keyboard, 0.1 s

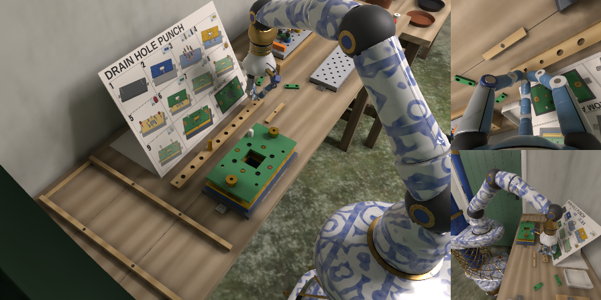R 107 723 871, 0 100 0, -100 0 9, 9, tips 0 -14 146, 10 5 146, -10 6 146. Base. Camera 768, 2 75 67, 100 -2 0

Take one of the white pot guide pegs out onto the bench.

> f1 x9
